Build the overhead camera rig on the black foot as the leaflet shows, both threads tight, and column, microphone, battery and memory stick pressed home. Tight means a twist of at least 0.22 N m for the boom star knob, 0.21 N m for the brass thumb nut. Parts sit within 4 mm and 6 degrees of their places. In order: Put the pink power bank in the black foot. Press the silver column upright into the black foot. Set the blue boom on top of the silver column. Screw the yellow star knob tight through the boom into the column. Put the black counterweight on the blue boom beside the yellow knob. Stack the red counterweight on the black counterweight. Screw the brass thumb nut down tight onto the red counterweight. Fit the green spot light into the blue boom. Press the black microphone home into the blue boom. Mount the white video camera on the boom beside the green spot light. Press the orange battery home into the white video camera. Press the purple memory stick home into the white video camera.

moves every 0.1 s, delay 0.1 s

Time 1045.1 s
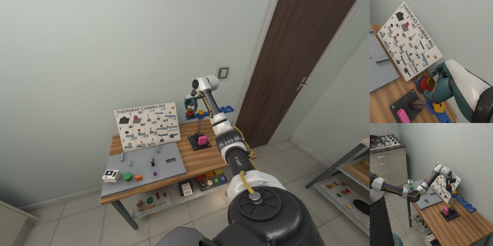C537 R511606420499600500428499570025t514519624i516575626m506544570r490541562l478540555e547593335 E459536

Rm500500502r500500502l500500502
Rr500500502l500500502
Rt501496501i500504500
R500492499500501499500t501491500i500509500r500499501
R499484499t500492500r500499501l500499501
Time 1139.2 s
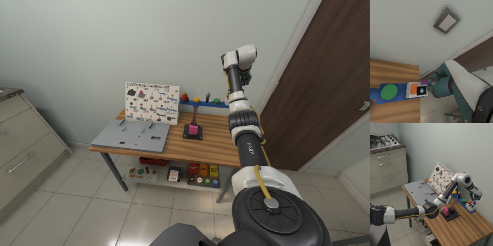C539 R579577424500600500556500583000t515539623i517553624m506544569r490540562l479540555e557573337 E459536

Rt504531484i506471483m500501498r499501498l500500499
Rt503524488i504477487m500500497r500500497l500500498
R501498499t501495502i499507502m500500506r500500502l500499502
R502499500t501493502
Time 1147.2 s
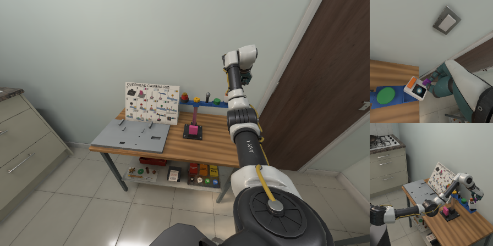C539 R581577426500600500556500583000t516539623i516558624m506545563r490543556l478541551e555571338 E459536

R500497495502500502500
R500497495502500502500
R499497496502500502500
R499497496502500502500
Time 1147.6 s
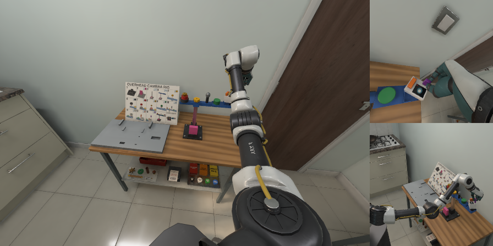C539 R581577426497600503556499583000t515539623i516558624m506545563r490543556l478541551e558573337 E459536

hold
hold
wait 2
R500498497
hold
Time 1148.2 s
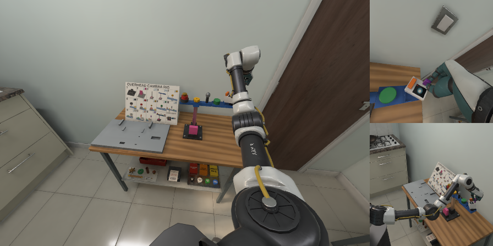C539 R581577425495600504556499583000t515539623i516558624m506545563r490543556l478541551e560573336 E459536

R502498496500500501500
R503497495501500502500
R504497494
R504497494501500501500
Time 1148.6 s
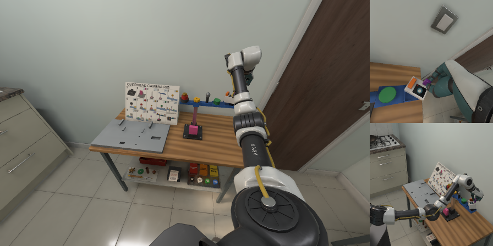C539 R582577425494600504556500583000t515539623i516558624m506545563r490543556l478541551e562574335 E459536

R503497495501500502500
R503497495
R504498494501500501500t503516494
R503498494501499501500
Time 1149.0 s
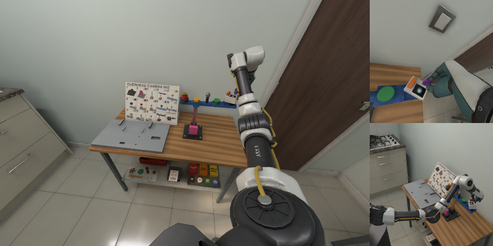C539 R583577424492600506556500583000t515539623i516558624m506545563r490543556l478541551e566574333 E459536

R501497496501496501500
R499498498501492501500
R498498499500491500500
R498498499500491500500
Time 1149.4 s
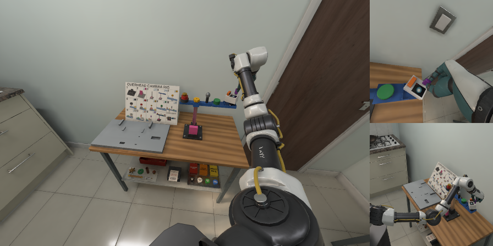C539 R583577423491599506551499586000t516539623i516558624m506545563r490543556l478541551e572574331 E459536

R498498499500491500500
R500498498500492500500
R499498498500492500500
R499498499501492500500
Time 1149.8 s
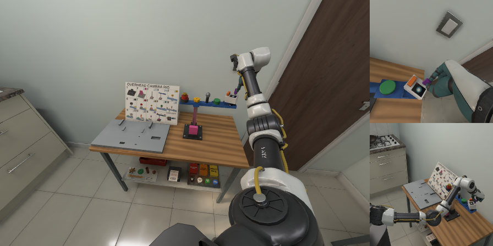C539 R583577424490599505540500592000t517539623i516558624m506545563r490543556l478541551e573573330 E459536

R498498499501492500500
R499498498500492500500
R499498498500492500500
R498498499500493501500
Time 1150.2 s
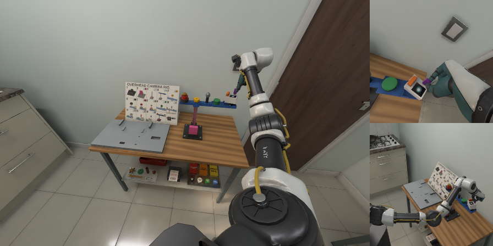C539 R582577424490599504529499596000t517539623i516558624m506545563r490543556l478541551e575572330 E459536

R500499499500495500500
R500500499500496500500
R501501499500497500500
R500501499500497500500
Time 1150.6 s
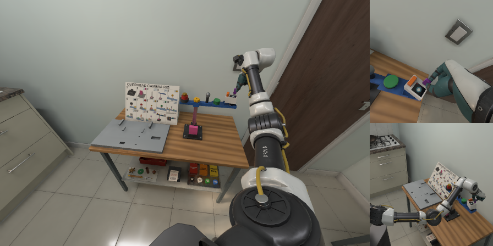C539 R582577425489599503521499598000t517539623i516558624m506545563r490543556l478541551e574571331 E459536

R500502499500497500500
R500502499500497500500
R501502499
hold
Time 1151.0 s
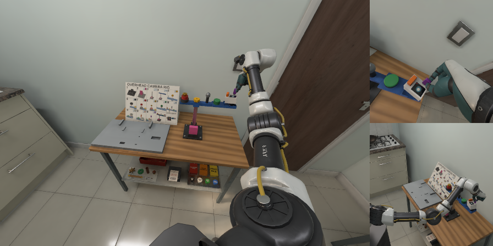C539 R583578426489599503517499599000t517539623i516558624m506545563r490543556l478541551e573570332 E459536

hold
R498500498500499500500t500516493
R497498497500498500500
R497496497500498500500
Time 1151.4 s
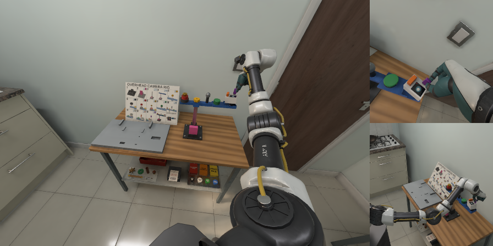C539 R583578426489599503516499599000t517539623i516558624m506545563r490543556l478541551e573570332 E459536

R497495497500498500500
R496495496500498500500
R496496496500498500500
R497496495500498500500
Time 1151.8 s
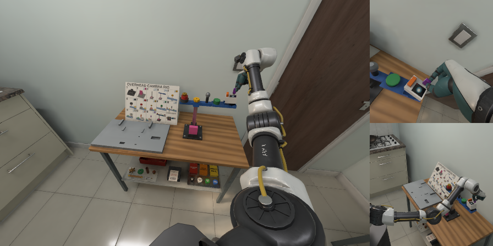C539 R581577425489599502512499599000t516539623i516558624m506545563r490543556l478541551e572570332 E459536

R498497496500498500500
R498497496501498500500
R497497496
R497497496500498500500
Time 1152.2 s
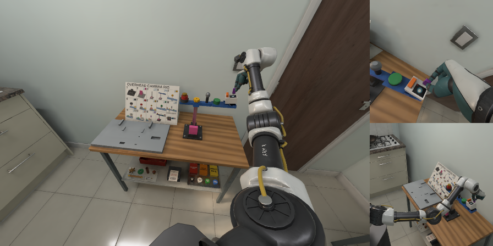C539 R580577425489599502509499600000t516539623i516558624m506545563r490543556l478541551e572570331 E459536

R497497496
hold
hold
hold
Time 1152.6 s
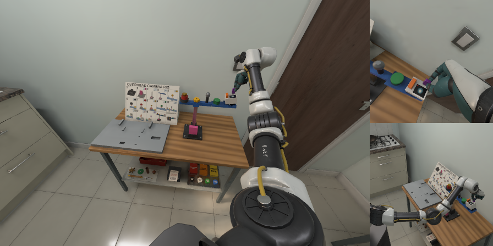C539 R579577425489599502508499600000t516539623i516558624m506545563r490543556l478541551e573570331 E459536

hold
hold
R498497497500499500500
R497496497
R496496497
